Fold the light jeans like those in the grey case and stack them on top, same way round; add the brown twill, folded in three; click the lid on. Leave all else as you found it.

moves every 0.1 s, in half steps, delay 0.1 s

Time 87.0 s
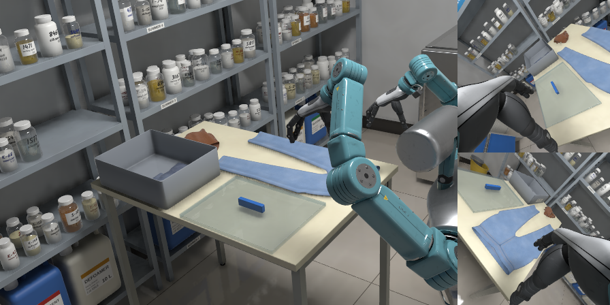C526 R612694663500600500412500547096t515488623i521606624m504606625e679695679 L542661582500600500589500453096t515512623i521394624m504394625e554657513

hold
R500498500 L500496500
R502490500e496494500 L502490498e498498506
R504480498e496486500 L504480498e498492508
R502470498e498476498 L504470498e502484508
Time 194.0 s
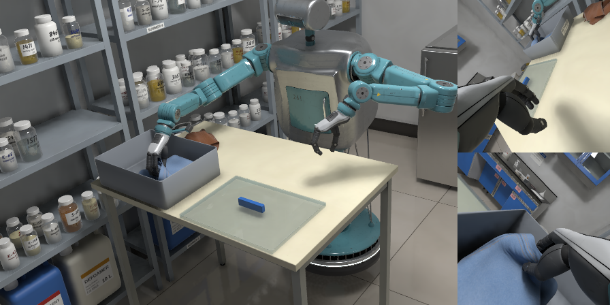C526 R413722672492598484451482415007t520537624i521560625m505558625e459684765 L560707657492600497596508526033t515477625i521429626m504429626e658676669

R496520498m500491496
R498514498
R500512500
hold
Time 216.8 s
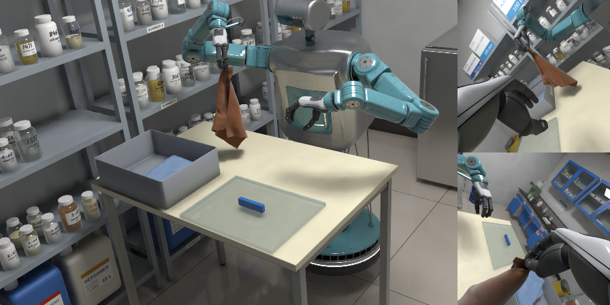C526 R480645720499598481492481402000t519546622i524554625m505548622e447647798 L540685666455587522578550462039t515480625i522426626m504426626e639688661

hold
hold
hold
hold
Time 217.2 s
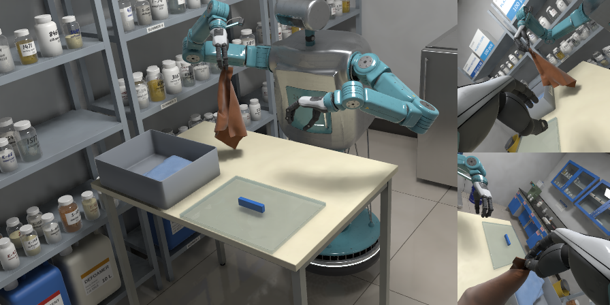C526 R480645720499598481492481402000t519546622i524554625m505548622e447647798 L540685666455587522578550462039t515480625i522426626m504426626e639688661

hold
hold
hold
hold
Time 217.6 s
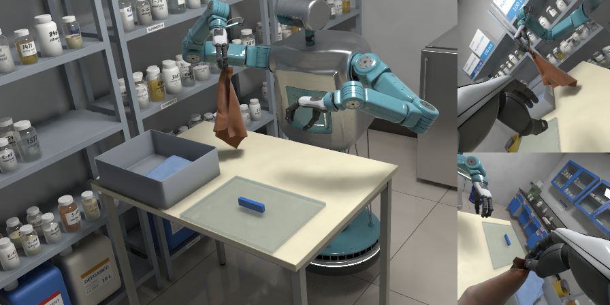C526 R480645720499598481492481402000t519546622i524554625m505548622e447647798 L540685666455587522578550462039t515480625i522426626m504426626e639688661

hold
hold
hold
hold
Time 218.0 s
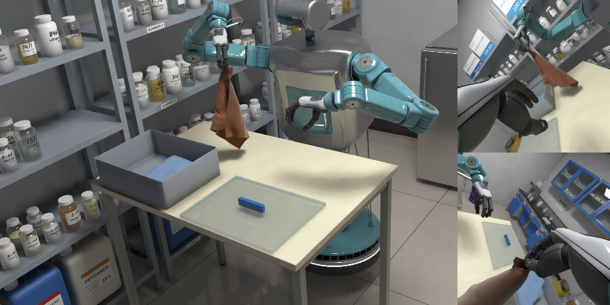C526 R480645720499598481492481402000t519546622i524554625m505548622e447647798 L540685666455587522578550462039t515480625i522426626m504426626e639688661

hold
hold
hold
hold
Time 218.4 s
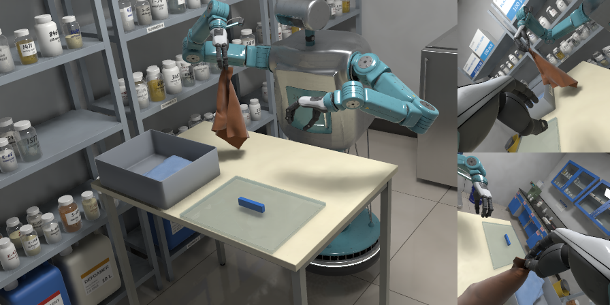C526 R480645720499598481492481402000t519546622i524554625m505548622e447647798 L540685666455587522578550462039t515480625i522426626m504426626e639688661

hold
hold
hold
hold
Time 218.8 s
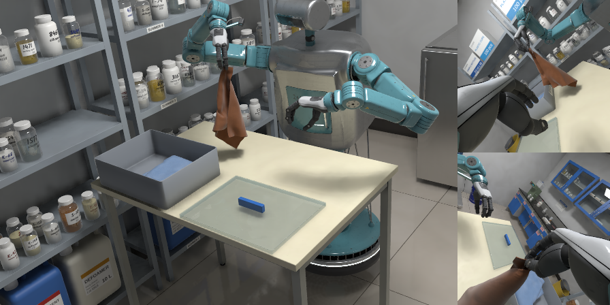C526 R480645720499598481492481402000t519546622i524554625m505548622e447647798 L540685666455587522578550462039t515480625i522426626m504426626e639688661

hold
hold
hold
hold
hold
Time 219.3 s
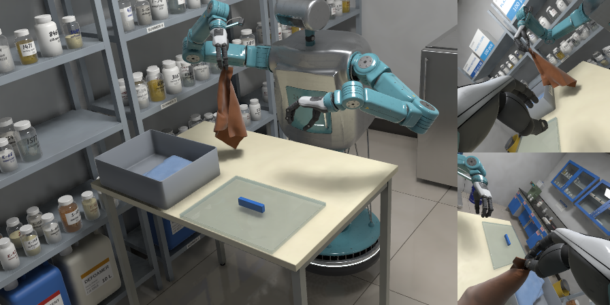C526 R480645720499598481492481402000t519546622i524554625m505548622e447647798 L540685666455587522578550462039t515480625i522426626m504426626e639688661

hold
hold
hold
hold
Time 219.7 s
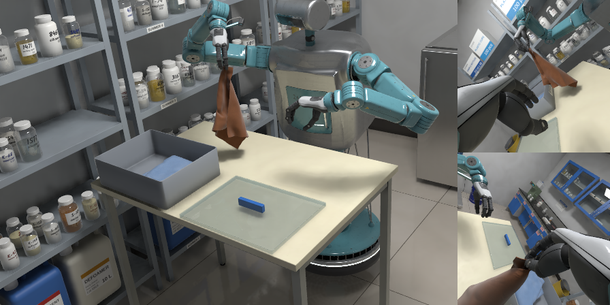C526 R480645720499598481492481402000t519546622i524554625m505548622e447647798 L540685666455587522578550462039t515480625i522426626m504426626e639688661

hold
hold
hold
hold
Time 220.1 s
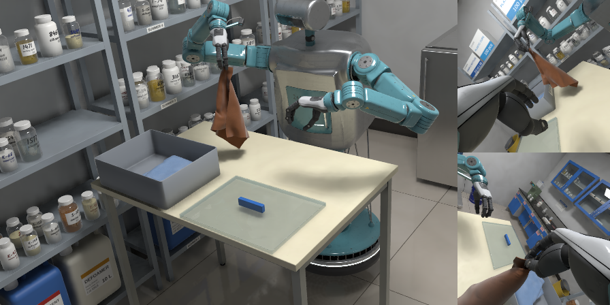C526 R480645720499598481492481402000t519546622i524554625m505548622e447647798 L540685666455587522578550462039t515480625i522426626m504426626e639688661

R500500500500498500500
R500500500500496500500
R500498500500492500500
R502498498500488500500
R502498498500482500500
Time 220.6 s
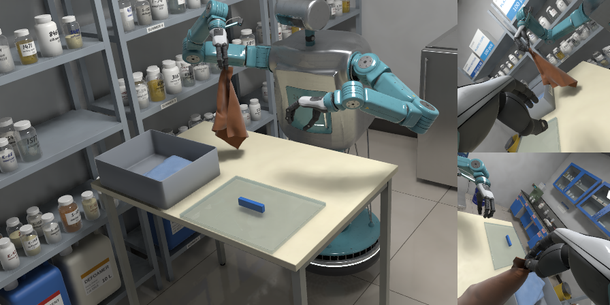C526 R480645720499598481496481402000t519546622i524554625m505548622e447648798 L540685666455587522578550462039t515480625i522426626m504426626e639688661

R502500500500478500500
R502500500500478500500
R502498500500478500500
R502498498500478500500
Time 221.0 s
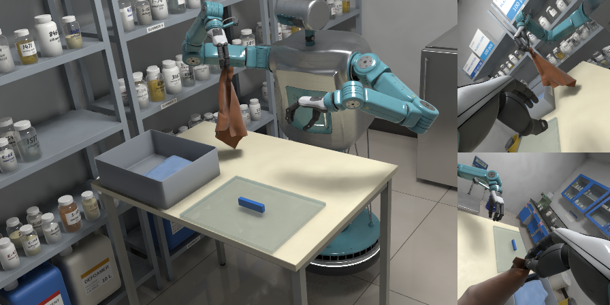C526 R481645720502598481511481402000t519546622i524554625m505548622e447650797 L540685666455587522578550462039t515480625i522426626m504426626e639688661

R502498498498476500500
R502498498498476500500
R504500500500478500500
R504498500500478500500
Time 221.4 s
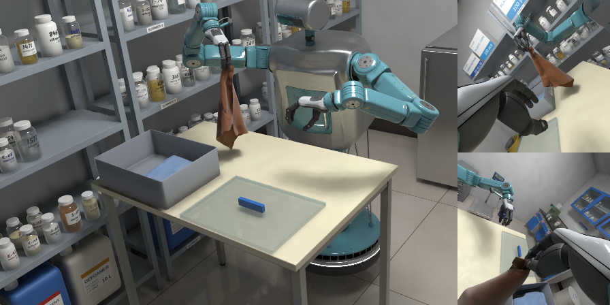C526 R482644720505598481527480406000t519546622i524554625m505548622e446652796 L540685666455587522578550462039t515480625i522426626m504426626e639688661

R502498500500478500500
R502500498500476500500e500504494
R502500498500476500500
R502498498500478500500
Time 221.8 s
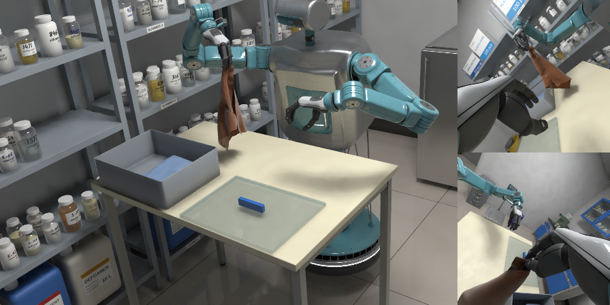C526 R482644720509598482545480413000t519546622i524554625m505548622e447653793 L540685666455587522578550462039t515480625i522426626m504426626e639688661

R502498500500478498500
R502498500498478498500
R502498498498476500500
R502500498500476500500
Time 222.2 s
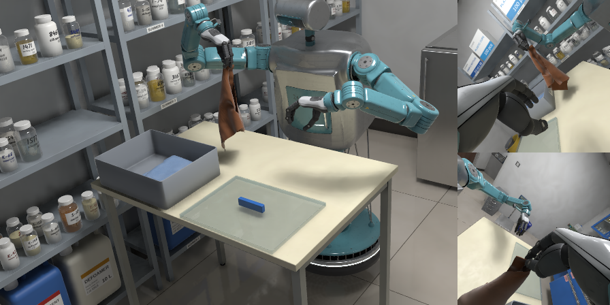C526 R483644719512598483556479420000t519546622i524554625m505548622e447654791 L540685666455587522578550462039t515480625i522426626m504426626e639688661

R502498498500478500500
R504498500500478500500
R502498500500478500500
R502500498500476500500
